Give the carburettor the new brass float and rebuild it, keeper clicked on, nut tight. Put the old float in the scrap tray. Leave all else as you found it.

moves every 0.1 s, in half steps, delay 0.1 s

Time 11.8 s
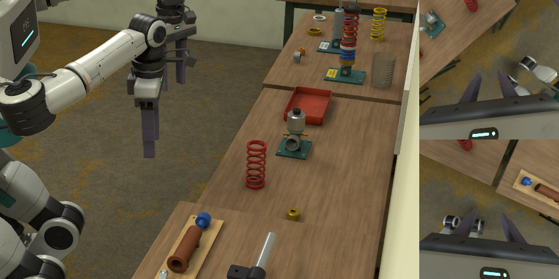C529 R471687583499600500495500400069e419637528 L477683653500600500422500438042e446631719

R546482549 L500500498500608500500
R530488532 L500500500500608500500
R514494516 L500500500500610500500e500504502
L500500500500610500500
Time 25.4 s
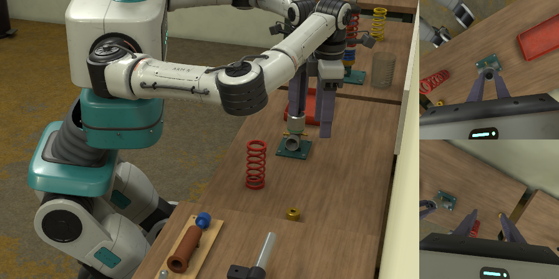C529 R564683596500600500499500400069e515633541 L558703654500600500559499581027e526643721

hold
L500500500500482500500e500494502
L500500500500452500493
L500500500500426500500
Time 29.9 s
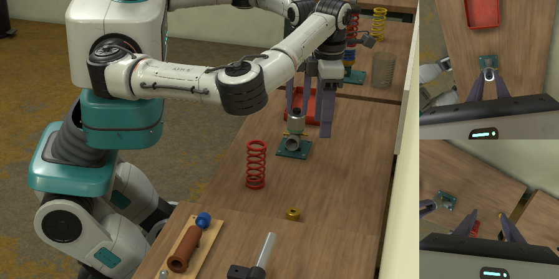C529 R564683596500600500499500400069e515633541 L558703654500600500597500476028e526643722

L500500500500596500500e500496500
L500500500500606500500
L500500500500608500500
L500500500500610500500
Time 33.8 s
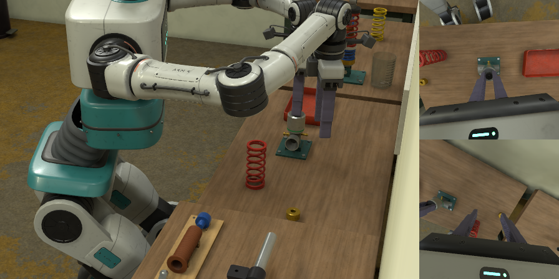C529 R564683596500600500499500400069e515634541 L558703654500600500511500599020e526643721

L500500500500390500500
L500500500500390500500e500498500
L500500500500390500500
L500500500500392500500
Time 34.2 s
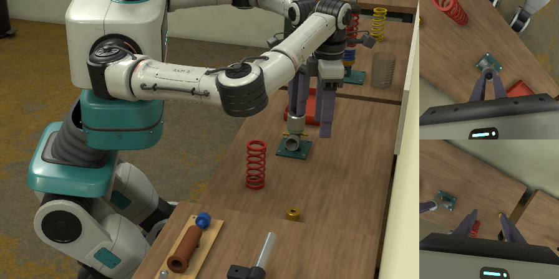C529 R564683596500600500499500400069e516634541 L558703654500600500433500575020e526643722

L500498500500392500500e500500498
L500498500500390500500
L500498500500390500500e500498500
L500498500500390500500
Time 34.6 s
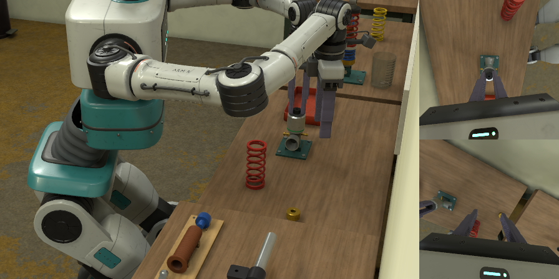C529 R564683596500600500499500400069e515634541 L558703654500600500400500501020e526643722

L500498500500390500500e500492498
L500498500500390500500
L500498500500390500500
L500498500500390500500
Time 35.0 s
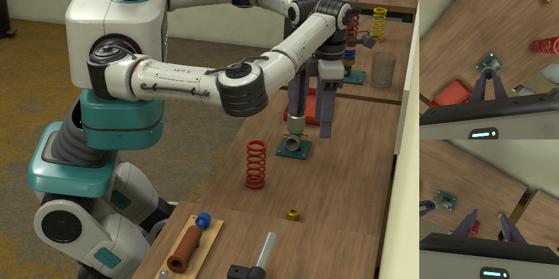C529 R564683596500600500499500400069e515634541 L558702654500600500425500434020e526642722

L500498500500390500500
L500496500500390500500e500492498
L500496500500390500500
L500496500500390500500
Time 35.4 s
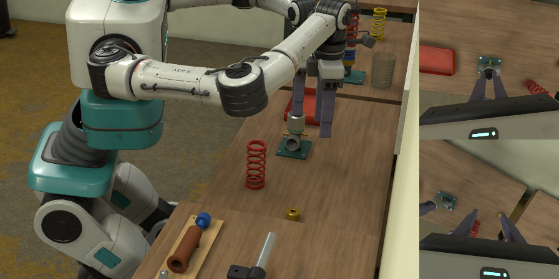C529 R564683596500600500499500400069e516634541 L558702654500600500509500400020e526642722

L500496500500390500500
L500496500500392500500
L500496500500400500500e500496500
L500496500500412500500
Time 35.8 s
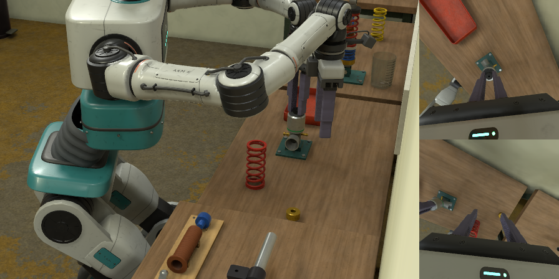C529 R564683596500600500499500400069e516634541 L558702654500600500579500439020e526643722

L500496500500438500500
L500496500500472500500
hold
hold
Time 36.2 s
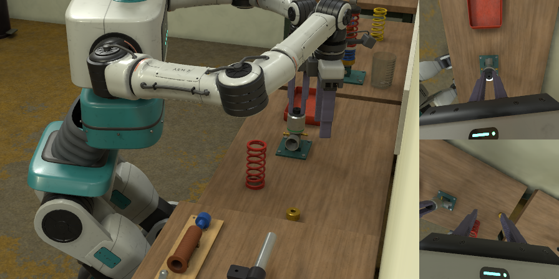C529 R564683596500600500499500400069e516634541 L558702654500600500598500481020e526643722

L500500500500500500500
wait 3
L500500500500500500510
L500500500500500500508
hold
hold
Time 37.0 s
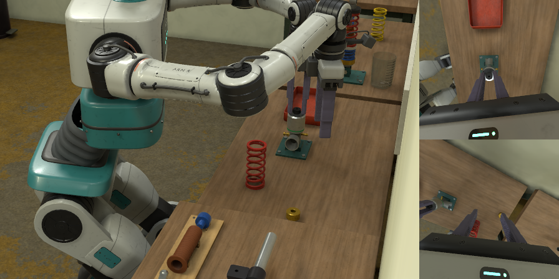C529 R564683596500600500499500400069e516634541 L558702654500600500598500482030e526643722

L500500500500502500500
L500498500500526500500
L500498500500556500500
L498498500500582500500
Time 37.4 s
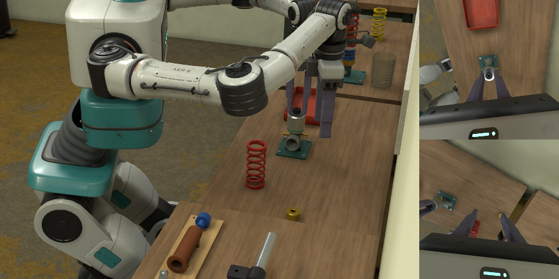C529 R564683596500600500499500400069e516634541 L558702654500600500595500468028e526643722

L498500500500600500500
L500500500500608500500e502498500
L500500500500610500500
L500500500500610500500
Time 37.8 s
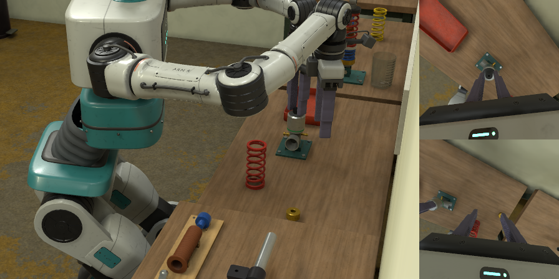C529 R564683596500600500499500400069e515634541 L558702654500600500547500412028e526643722

L500502500500610500500e502498500
L500502500500610500500
L500500502500610500500
L500500502500610500500
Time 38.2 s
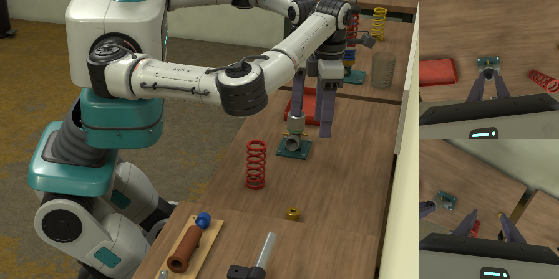C529 R564683596500600500499500400069e516634541 L558702654500600499466499406028e526643722

L500500500500608500500e502496498
L500500500500608498500
L500500500500610498500
L500500500500610500500e502498498
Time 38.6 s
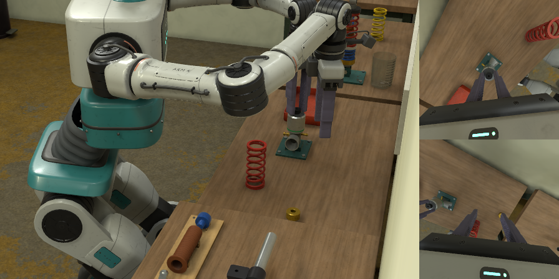C529 R564683596500600500499500400069e515634541 L558702654500600500408500462028e526643722

L500500500502610500500
L500500500500610500500
L500502500500610500500e502500500
L502502500500610500500
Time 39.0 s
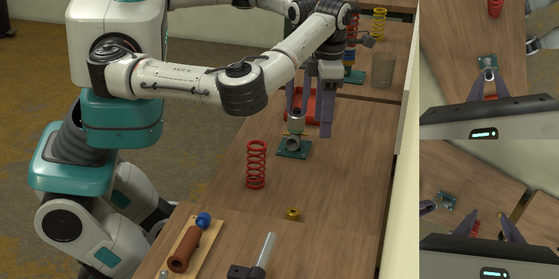C529 R564683596500600500499500400069e515634541 L558702654499600500410499543028e526643722

L500500498500610500500
L500500500500608500500e502498502
L500500500498608500500
L500500500498610500500
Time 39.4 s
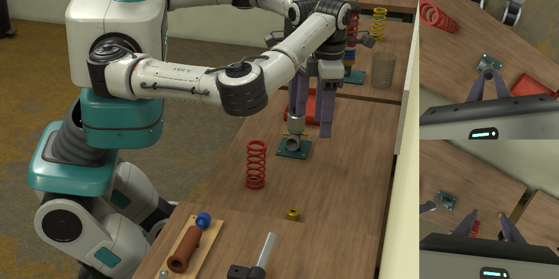C529 R564683596500600500499500400069e515634541 L558703654500600501471499596028e526643721

L500500500500610500500e502498502
L500500500500598498500
L500500500500580500500
L500500500500550500500
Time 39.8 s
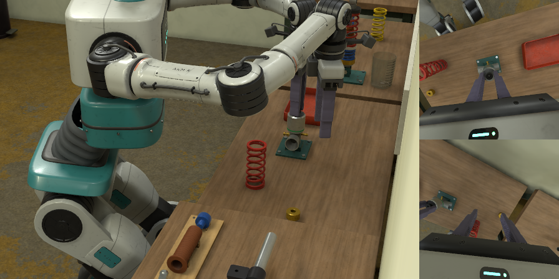C529 R564683596500600500499500400069e515633541 L558703654500600500546500589028e526643722

hold
hold
L500500500500500500487
hold
hold
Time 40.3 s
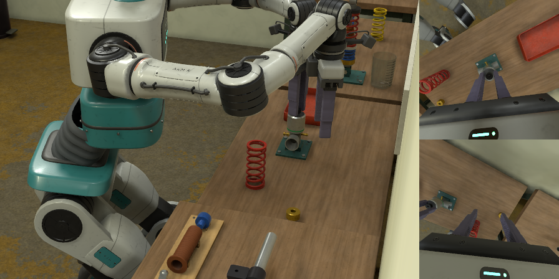C529 R564683596500600500499500400069e515634541 L558702654500600500559500581028e526643722

hold
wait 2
L500500500500498500493
L500500500500474500500
L500500500500444500504e500496502
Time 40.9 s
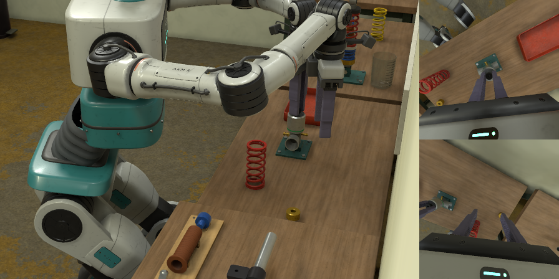C529 R564683596500600500499500400069e515633541 L558702654500600500558500581020e526643722

L500500500500418500500
L500500500500400500500
L500500500500392500500e500500502
L500500500500392500500
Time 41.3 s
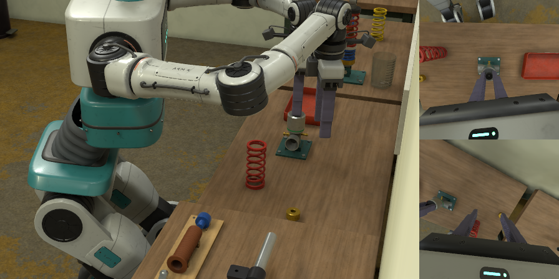C529 R564683596500600500499500400069e515633541 L558702654500600500504500600020e526643721

L500500500500390500500
L500498500500390500500e500498502
L500498500500390500500
L500498500500390500500
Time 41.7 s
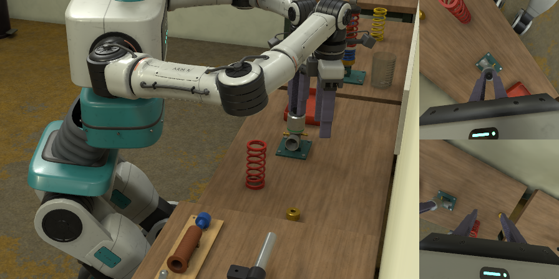C529 R564683596500600500499500400069e515633541 L558702654500600500429500570020e526643721

L500500500500390500500e500498502
L500500500500392500500
L500500500500392500500
L500500500500390500500e500500502
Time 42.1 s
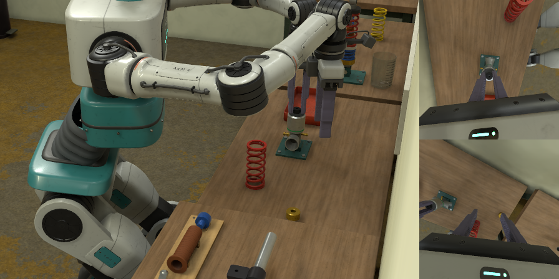C529 R564683596500600500499500400069e515633541 L558702654500600500400500495020e526642722

L500500500500390500500
L500498500500390500500
L500498500500390500500e500498502
L500500500500390500500
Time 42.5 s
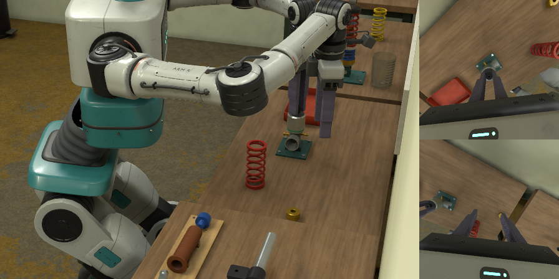C529 R564683596500600500499500400069e515633541 L558702654500600500429500430020e526643722

L500500500500390500500
L500498500500390500500e500498502
L500498500500392500500
L500500500498392500500
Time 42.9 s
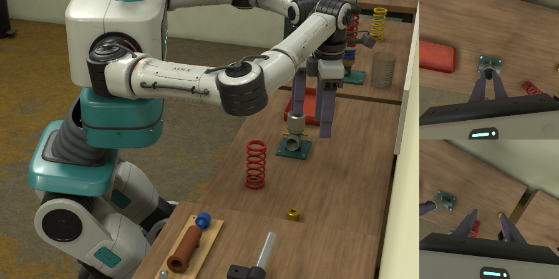C529 R564683596500600500499500400069e515633541 L558702654500600500505500400020e526643722

L500500500498390500500e499500504
L500500500500390500500
L500498500500402500500
L500500500500420500500
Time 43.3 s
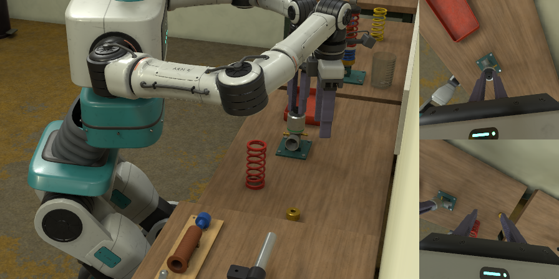C529 R564683596500600500499500400069e515633541 L558702654500600500583500445020e526643722

L500500500500450500500
Le500494502
hold
L500500500500500500500
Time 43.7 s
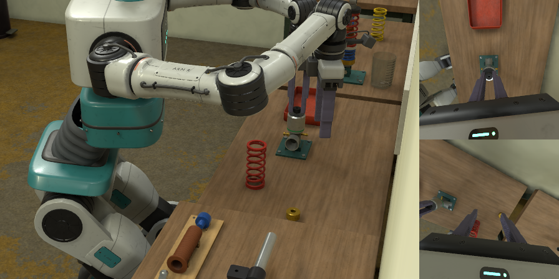C529 R564683596500600500499500400069e515633541 L558702654500600500598500481020e526643722

hold
L500498500
L500488500
L500476502
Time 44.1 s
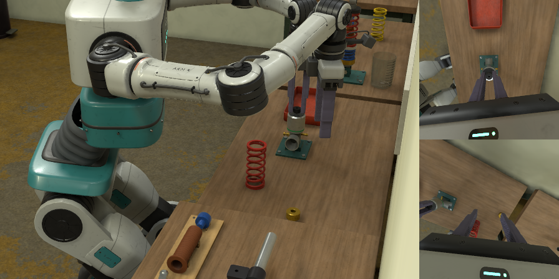C529 R564683596500600500499500400069e515633541 L558701654500600500598500481020e526642722

L505476511500506500500
L513484522500514500500
L523502537500524502500
L529520550500532500500
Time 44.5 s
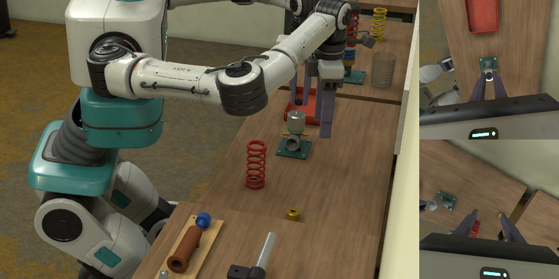C529 R564683596500600500499500400069e515633541 L560697657500600500596500474020e525640723

L531534555500536500500
L529538552500536500500
L526548546500532500500
L521562539500526498500
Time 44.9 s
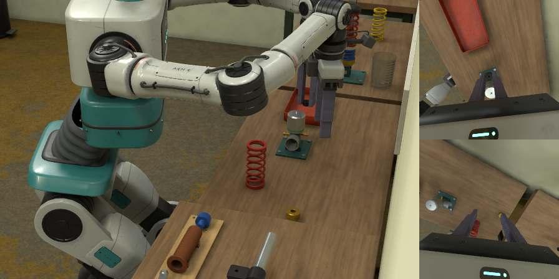C529 R564683596500600500499500400069e515633541 L566705669500600500586500449020e523644729

L515578526500514498500
L508590513e495532505
L503580505e498528498
L500558500
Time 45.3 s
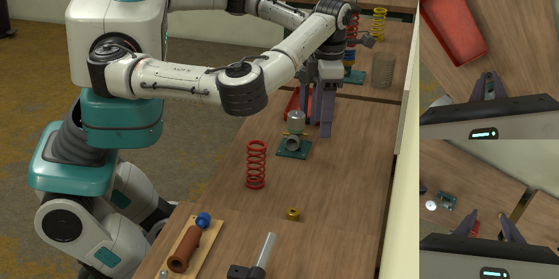C529 R564683595500600500499500400069e515634541 L569723674500600500581500442020e522651732

L500538500
L500524500
L500512500
hold
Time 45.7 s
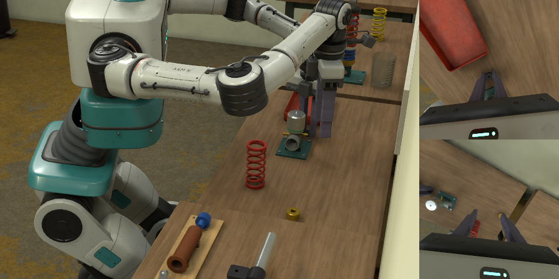C529 R564683596500600500499500400069e515634541 L569730674500600500581500442020e521655732

hold
L500500500
hold
hold
hold
L500500500500500500514
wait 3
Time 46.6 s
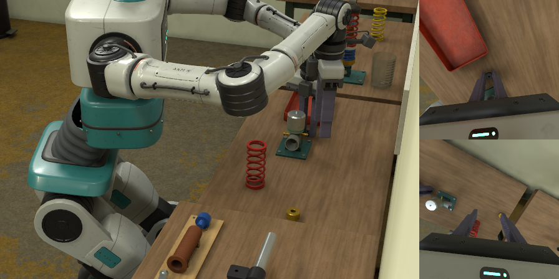C529 R564683596500600500499500400069e515634541 L569730674500600500581500442020e521655732

hold
L500494500
L498484500
L498462502
